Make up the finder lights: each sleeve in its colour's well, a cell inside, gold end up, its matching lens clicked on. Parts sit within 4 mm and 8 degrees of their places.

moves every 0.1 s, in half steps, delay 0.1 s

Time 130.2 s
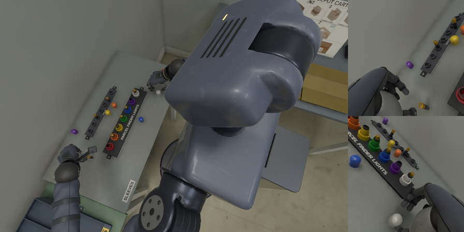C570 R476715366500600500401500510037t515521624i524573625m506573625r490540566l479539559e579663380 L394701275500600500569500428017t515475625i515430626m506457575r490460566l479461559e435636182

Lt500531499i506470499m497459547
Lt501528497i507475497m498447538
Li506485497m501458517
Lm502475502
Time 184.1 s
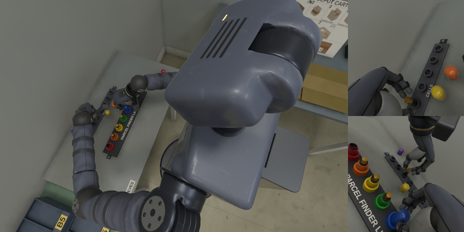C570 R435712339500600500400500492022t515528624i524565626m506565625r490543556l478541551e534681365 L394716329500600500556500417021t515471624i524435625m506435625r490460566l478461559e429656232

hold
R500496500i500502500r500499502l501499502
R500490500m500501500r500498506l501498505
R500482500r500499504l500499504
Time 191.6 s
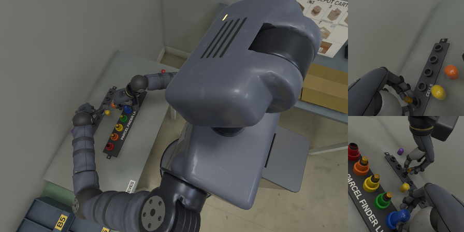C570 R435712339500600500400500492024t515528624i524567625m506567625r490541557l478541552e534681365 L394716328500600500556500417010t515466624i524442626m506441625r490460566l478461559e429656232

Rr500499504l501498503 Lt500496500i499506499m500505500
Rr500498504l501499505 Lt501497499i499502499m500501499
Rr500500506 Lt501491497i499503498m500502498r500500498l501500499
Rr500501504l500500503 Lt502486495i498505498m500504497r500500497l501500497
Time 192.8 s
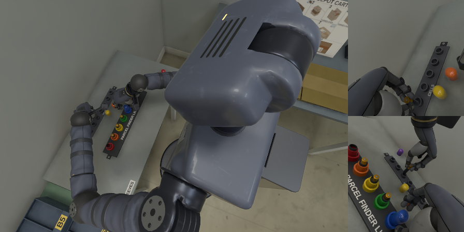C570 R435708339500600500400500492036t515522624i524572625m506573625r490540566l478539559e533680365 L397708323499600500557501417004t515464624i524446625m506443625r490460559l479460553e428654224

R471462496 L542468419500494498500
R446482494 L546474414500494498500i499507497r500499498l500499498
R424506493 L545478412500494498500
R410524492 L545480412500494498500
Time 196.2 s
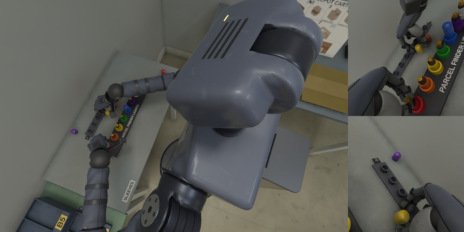C570 R407723335499600500400499493035t515522624i524572625m506571625r490540566l478539559e509676359 L417712289500600500563500422004t514464624i524446625m506443625r490457556l478459551e440652190

R500500502t501506499i499497499m500498499r500500499l501500499
Rt501511498i499494499m500495499r500500497l501500497
R500502500t501514497i499493499m500493498 L498500500
R500502500m500494499r500500497l501500497
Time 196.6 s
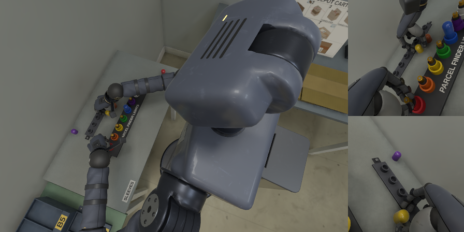C570 R407723335500600500400500493024t516529623i523568624m506568624r490540564l479539557e509676359 L417712289500600500563500422004t514464624i524446625m506443625r490457556l478459551e440652190

R500502500t500508498i500495499m500495499r500500497l500500498
Ri500495499r500500497l500500498
Rt500506499r500500497l500500498
Rt500503500i500497500m500498500r500500497l500501498
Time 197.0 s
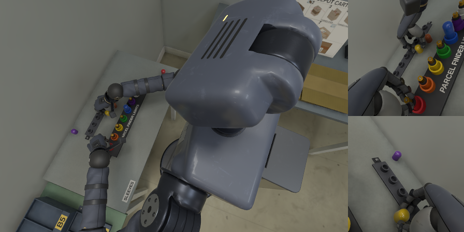C570 R407723335500600500400500493020t515531623i524566625m506566624r491540560l479539554e509675359 L417712289500600500563500422004t514464624i524446625m506443625r490457556l478459551e440652190

Rt500501500i500499500m500499500l500501498
Rr499501499l500501499 Lt501491497i499504498m500505498
R502504500t501507498i499497499m500497499r499502500 L500502500t500497499i500501499m500502499
Rt501510497i499495499m500496498r500502499l500501499 Lt500501500i500499500m500499500
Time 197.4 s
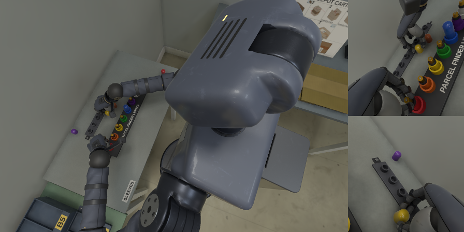C570 R407723335500600500400500493022t515530623i524566625m506566625r490540558l479541552e509676358 L417712289500600500563500422004t514464624i524446625m506443625r490457556l478459551e440652190

L500502500t500502500i500498500m500498500
R500504500t501510498i499494499m500495499r500501498 L500498500t500503500i500497500m500497500
L500486500t500504500i500496500m500496500
R500502500r499501499l500500499 L496474503t501512500i500484500m500488500r500502503l500501504
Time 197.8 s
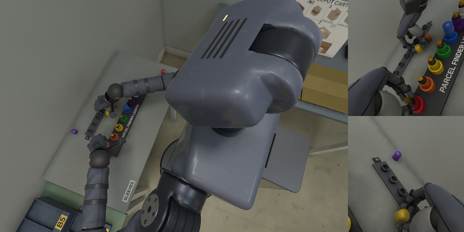C570 R407723335500600500400500493020t515531623i523566625m506565624r490542557l478541552e509676358 L417711289500600500563500422011t514467624i524443625m506440625r490457556l478459551e439652190

R502494500t501511497 L479468509502502502500m500488500r500503504l500501503
R504482497 L456472519505504503500r500501505l501502505e477482512
R512464486 L428484529507506505500r500501503l500500503
R522450472500498500500 L408498536511508506500l500500503
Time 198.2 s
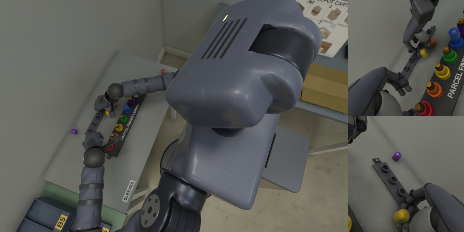C570 R408721335500600500400500493020t515531623i523566625m506565625r490543556l478541551e510676359 L410706291498600502561503421034t515478624i524428625m506428625r490459561l478460555e435649192

R534446458500494500500 L401506539515510508500r500500502l500500503
R542446447500492498500 L399510540516512510500r500500502l501500502
R548448442500492498500 L401514539516512512500r500500502
R547454440500492500500 L401518539516512512500r500500502l501500501
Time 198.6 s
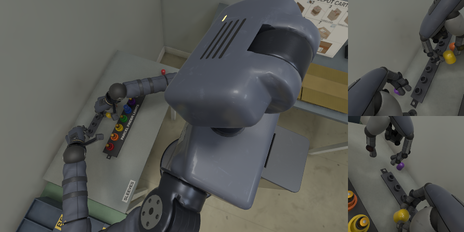C570 R416709325500600500401500489020t515531623i523566625m506565625r490543556l478541551e513678358 L388707300493599513554515417035t515478624i524428625m506428625r490460563l478460558e430648201

R542468447500494500500 L407526539513510508500r500500502
R534482456500496498500 L416528535511508506500r500500502l500501501
R522498472500496498500 L441528523507504505500e482492553
R512508486 L467526511e493498533
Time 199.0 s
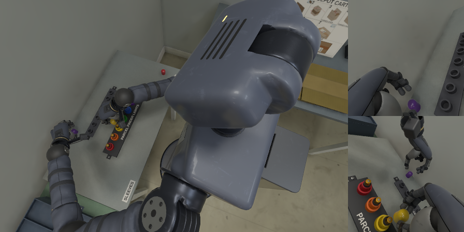C570 R425703315500600500401500485020t515531623i523566625m506565625r490543556l478541551e516680356 L369712308489597522547525415035t515478624i524428625m506428625r490460566l479461559e425646214

R505510493 L488518502500500502500e498502516
hold
hold
hold
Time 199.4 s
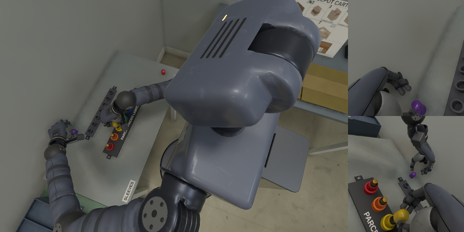C570 R426704314500600500401500484020t515531623i523566625m506565625r490543556l478541551e516680356 L366715308488597523547526415035t515478624i524428625m506428625r490460566l478461560e424647216

hold
hold
L502500502
L504500501
hold
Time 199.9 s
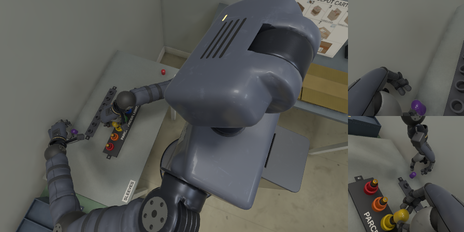C570 R426704314500600500401500484020t515531623i523566625m506565625r490543556l478541551e516680356 L366715309488597523547526415035t515478624i524428625m506428625r490460566l478461560e424647216

hold
hold
R500508502 L500510498
R501518504 L500520498
R502524502 L500530500
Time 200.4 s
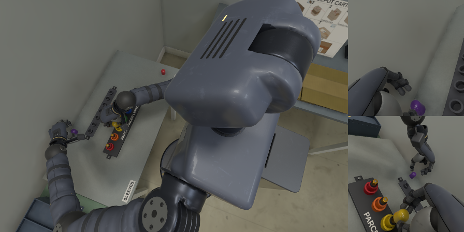C570 R426706314500600500401500484020t515531623i523566625m506565625r490543556l478541551e517680356 L366717308488597522547526415035t515478624i524428625m506428625r490460566l478461560e425648216

R502524502 L500534502
R500520500 L502528502
R500516500 L500518500
R500510500 L500510500
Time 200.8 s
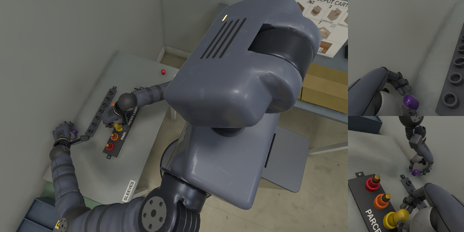C570 R426710314500600500401500484020t515531623i523566625m506565625r490543556l478541551e518681355 L366723309488597523547526415035t515478624i524428625m506428625r490460566l478461560e426651219

R500506500t502511497
hold
hold
Rt501508498i500495499m500496499
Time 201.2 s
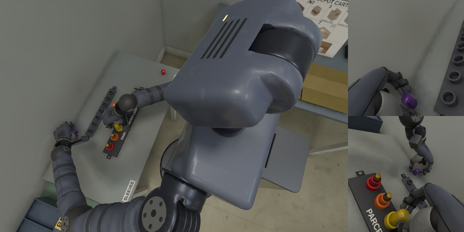C570 R426711314500600500401500484020t516531623i523566625m506565625r490543556l478541551e519681355 L367724309488597523547526415035t515478624i524428625m506428625r490460566l478461560e426651219

Rt500503500i500498500m500499500
Rt500499500i500501500m500501500
R500496502
R500490502
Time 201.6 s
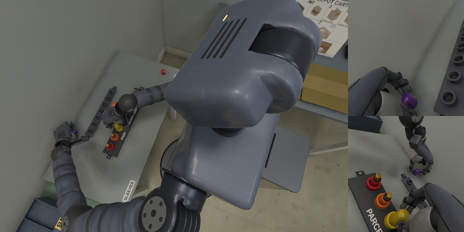C570 R426711314500600500401500484023t516529624i524567625m506566625r490543556l478541551e519681355 L367724309488597523547526415035t515478624i524428625m506428625r490460566l478461560e426651219

R500482500
R500478498 Lt500501501
R498480498
R498486498
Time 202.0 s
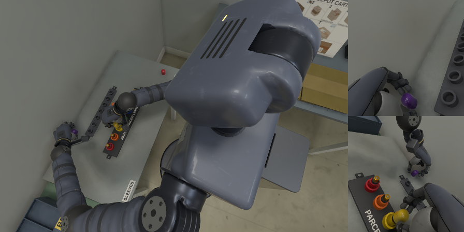C570 R426707314500600500401500484023t516529624i524567625m506566625r490543556l478541551e517680355 L366724309488597523547526415035t515478624i524428625m506428625r490460566l478461560e426651219

hold
Lt501501500
hold
Rt500502500
Rt499498500i500496500m500496500r501497510l501498509
Ri500492500m500501500
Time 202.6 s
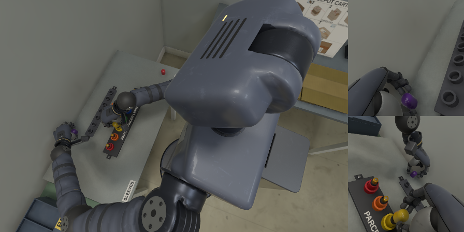C570 R425706314500600500401500484023t516529624i524567625m506566625r490542558l478541553e517680355 L366724309488597522547526415035t515478624i524428625m506428625r490460566l478461560e426651219

Rt501514496i499494498m500494498r500499506l501499506 Lt500502500
Rt503531488i498490496m500488494r500501498l500500499
Rt506541481i498485494m499483492r500500497
Rt504534485m499484493r500500497l501500497
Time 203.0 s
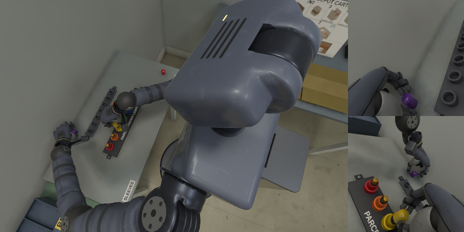C570 R425706314500600500401500484017t516533623i524566625m505564624r490540562l479539557e517680355 L366724309488597522547526415036t515479624i524428625m506428625r490460566l478461560e426651219

Rt503525490i498485495m500487495r500500497
Rt502523491l501501498
R500502500r500500497l500500498
Ri497486495l500500498
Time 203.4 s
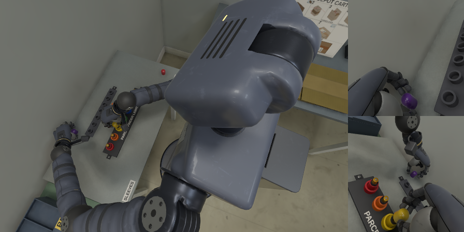C570 R425706314500600500401500484018t516533623i525566625m506564625r490540560l479540554e517680355 L366724309488597522547526415036t515479624i524428625m506428625r490460566l478461560e426651219

R500506500r500501497l500500498
R500512500
R500518500
R500518500t503525490m499488495r499501499l500501499
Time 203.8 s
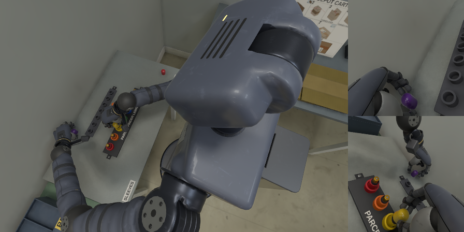C570 R425709314500600500401500484018t516532623i524566625m506564624r491541557l479540552e518680355 L366724309488597522547526415036t515479624i524428625m506428625r490460566l478461560e426651219

R500518500
R500514500 Lt501502501
R502514500t504528488i497484495m500486494r500501499l500501499
R502514502t504532485i497481493m500484493 L498502500
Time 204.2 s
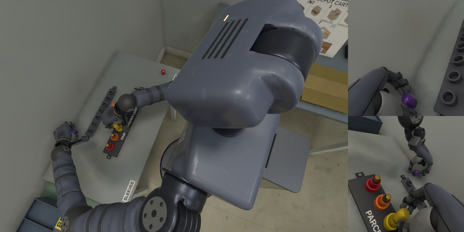C570 R425710313500600500401499484017t516533623i524566625m505564624r490542556l478541552e518681355 L367724308488597523547526415037t515479625i524428625m506428625r490460566l478461560e426651219

Rt505535483i497479493m500483492 Lt500501500
Rt504534483i497479492
hold
R500512502t503526489i498483494m500486494
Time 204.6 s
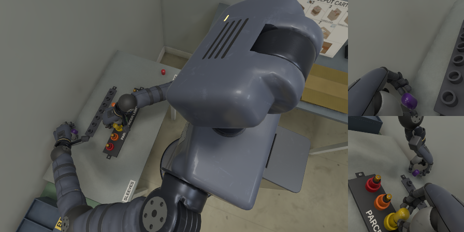C570 R425711314500600500401500484017t516534623i523567625m505564624r490543556l478542551e518681355 L367724308488597522547526415037t515479625i524428625m506428625r490460566l478461560e426651219

R500508502t501509497i500494498m500495498
R500502500t500499500i501500500m500501500
Rt500498500i500502500m500502500
Lt499500500
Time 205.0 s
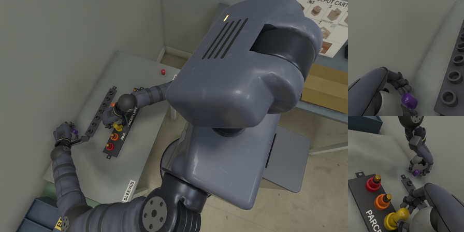C570 R425711314500600500401500484022t516531623i524569625m505566624r490543556l478542551e518681355 L366724308488597522547526415037t516480625i524428625m506428625r490460566l478461560e426651219

hold
R500500500
R500494500
R500488500 Lt498499499
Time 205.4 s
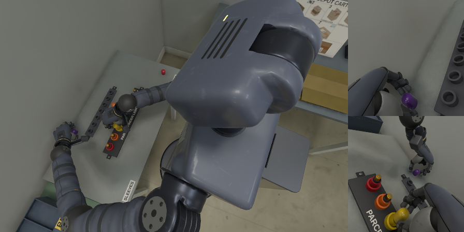C570 R426710313500600500401500484022t516531623i524570625m505566624r490543556l478542551e518681355 L366724308488597522547525415037t516480625i524428625m506428625r490460566l478461560e426651219

R498482500
R500480502
R500482502 Lt499500500
R500486502i500499500
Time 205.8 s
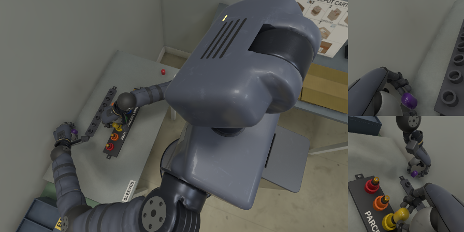C570 R425707314500600500401500484022t516531623i524570625m505566624r490543556l478542551e517680355 L366724308488597522547526415036t515479624i524428625m506428625r490460566l478461560e426651219

Rt499501500
hold
Ri499499500
Lt500500501
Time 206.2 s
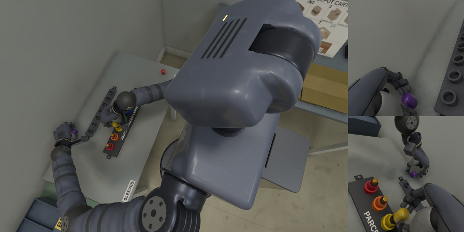C570 R426706314500600500401500484022t516531623i524569625m505566624r490543556l478542551e517680355 L366724308488597522547526415036t514479624i524428625m506428625r490460566l478461560e426651219

Rt499497501i500499500m501502501r500498510l501497509
Rt500508498i500494499m501496499r500498509l501497507
Rt501516495i499490497m501492497r500499504l501499503
Rt502517495m500492497r500500497l501500497
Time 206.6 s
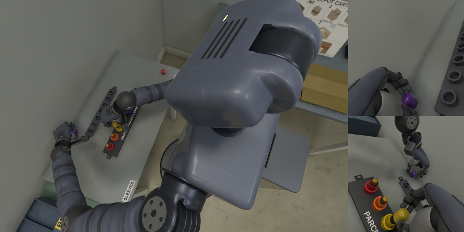C570 R426706314500600500401500484019t515532623i523567625m506565624r490541563l479539557e517680355 L366724308488597522547526415035t515478625i524428625m506428625r490460566l478461560e426651219

Rt502519494i499489497m500492497r500500497 Lt500501500
Rt503523492i499488497m499490497r500500497l500500498
Rt503525490i498486496m499489496r500501497l500501498
Rt503526489i498484495m499487495l500501498
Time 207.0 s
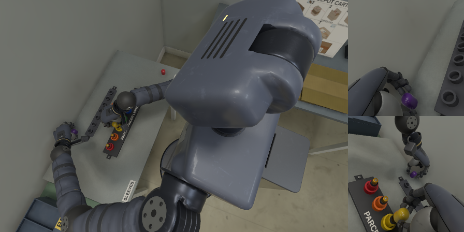C570 R426706314500600500401500484017t515534623i524567625m505564624r490541559l479539554e517680355 L366724308488597522547526415036t515478625i524428625m506428625r490460566l478461560e426651219

Rt503527489i498483495r500501497l500501498
Rt504527488
R500502500t504528488i497483495r499501498l500501499
Rt504529487i497482494m501488495l500501499
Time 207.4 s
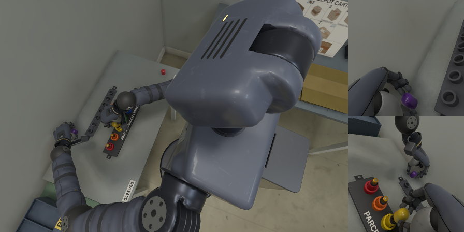C570 R426706314500600500401500484016t515534623i525567625m505563624r490542557l478541552e517680355 L366724308488597522547526415036t515478625i524428625m506428625r490460566l478461560e426651219

Rt504529487m501487495r500501499
Rt505530486i497481494m500487494 Lt501501499
Rm499486494
hold
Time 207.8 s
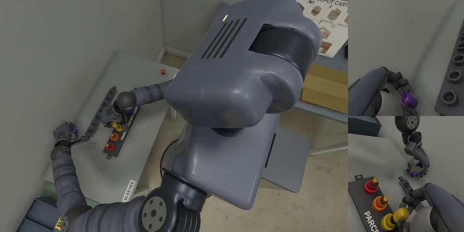C570 R426706314500600500401500484016t515534623i525567625m506563624r490542556l478541551e517680355 L366724308488597522547525415036t515478624i524428625m506428625r490460566l478461560e426651219

R498500500 Lt501502500
Re497496505
R500504500t505532485i496480493 Lt500501501
R500508500 Lt500501501
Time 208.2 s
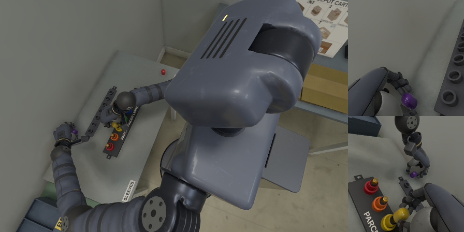C570 R425707314500600500401500484016t515534623i524567625m505563624r490542556l478541551e517680356 L366724309488597523547526415036t515479624i524428625m506428625r490460566l478461560e426651219

R500514500t505533484i496479492m500485493
R500518500t505534483
R500520500
R500518500
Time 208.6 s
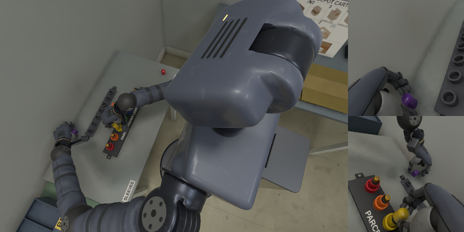C570 R425710314500600500401500484016t515534623i524567625m505563624r490542556l478541551e518680355 L366724308488597522547526415036t515479624i524428625m506428625r490460566l478461560e426651219

R500514500
R500512500t506535482i497478492
hold
hold
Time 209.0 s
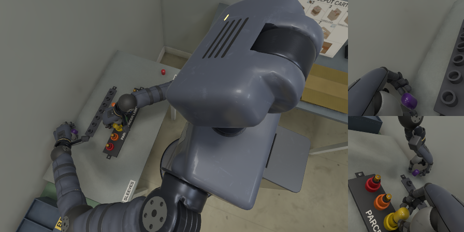C570 R425711314500600500401500484016t515534623i524567625m505563624r490542556l478541551e518680355 L367724308488597522547526415036t515479624i524428625m506428625r490460566l478461560e426651219

hold
R500506500t503519493i498488497m500492497
R500502500t500499500i499500500m500499500
R500502500t500498500i500501500m500501500
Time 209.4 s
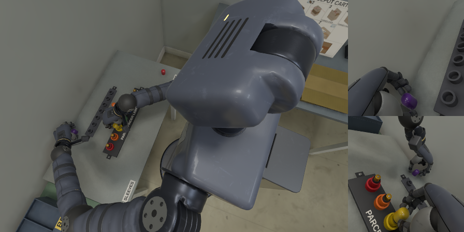C570 R425710314500600500401500484019t515532623i524568626m505564625r490542556l478541551e518680355 L367724308488597522547526415036t516479624i524428625m506428625r490460566l478461560e426651219

Rt500498500i500503500m500503500
Rt500498500i500503500m500504500 Lt499500500
Rt500490500i500507499m500508500r500499502l500499501
Rt500488501i500507500m500509501r500497503l501497503
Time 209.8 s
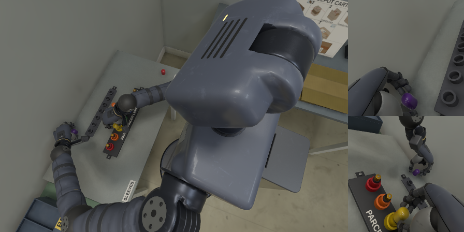C570 R425711314500600500401500484027t515529623i524572625m505568625r490542556l478541551e518680355 L366724308488597522547526415037t516479624i524428625m506428625r490460566l478461560e426651219

Rt500491501i500503500m501506501r500498506l501498505
Rm501502500r500499504l500499503 Lt498500500
Ri499498500r500500503l500500502
Rr500500502l500500502
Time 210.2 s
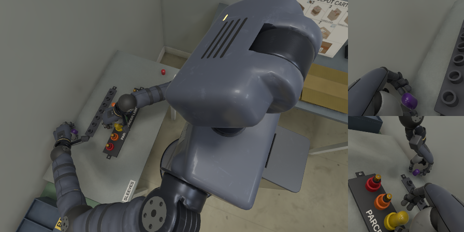C570 R425711314500600500401500484040t515520624i524574625m506574625r490540563l478539557e518680355 L366724308488597522547526415036t515479624i524428625m506428625r490460566l478461560e426651219

Rr500500502
Rr500500502
R500494500r500500502l501500502 Lt499500500
R500490500r500500502
R498482500
R500478500l500500501
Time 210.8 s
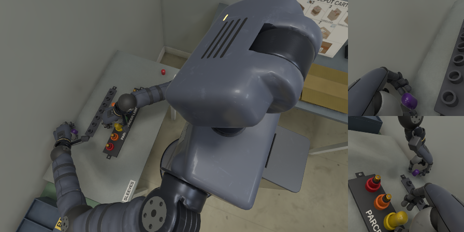C570 R425709314500600500401500484040t515520624i523574625m506574625r490540565l479539559e517680355 L366724308488597522547526415036t515479624i524428625m506428625r490460566l478461560e426651219

R500482500
R500488500
hold
R500498500
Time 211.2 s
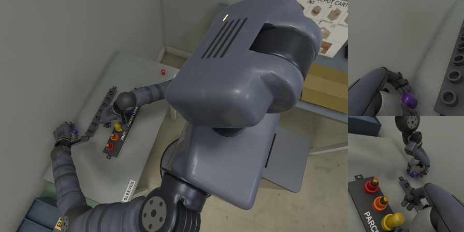C570 R425706314500600500401500484040t515520624i523574625m506574625r490540566l479539559e517680356 L366724308488597522547526415036t515479624i524428625m506428625r490460566l478461560e426651219

hold
hold
Rt500508500i500491500m500492500
Rt500512500i500488500m500489500
Rt500512500i500487500m500488500
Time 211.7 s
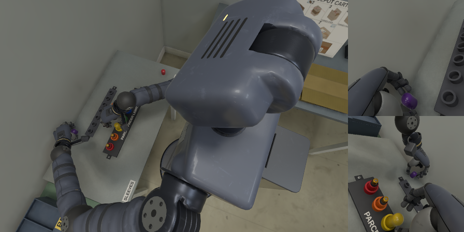C570 R425706314500600500401500484026t515526624i524567626m506567625r490540566l479539559e517680356 L366724308488597522547526415036t515479624i524428625m506428625r490460566l478461560e426651219

Rt500510500i500494500m500490500
Rt500503500i500494500m500495500
Rt500504500m500497500
Rt501508497i499494498m500496498l500500499
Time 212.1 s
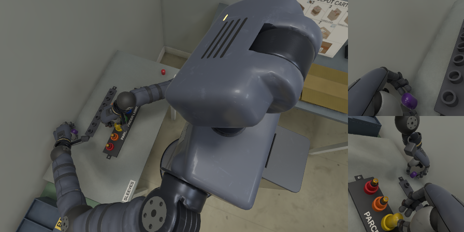C570 R425706314500600500401500484008t515535624i524558626m506558625r490540566l479539559e517680356 L366724308488597522547526415036t515479624i524428625m506428625r490460566l478461560e426651219

Rt500502500i500499500m500499500l500501500
hold
Rl500500501
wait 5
R498502500
hold
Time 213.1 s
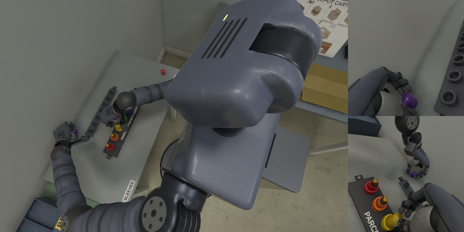C570 R425706314500600500401500484007t515536625i524557626m506557625r490540566l478539560e517680356 L366724308488597522547526415036t515479624i524428625m506428625r490460566l478461560e426651219

hold
hold
R500504500
R500508502
R500514502
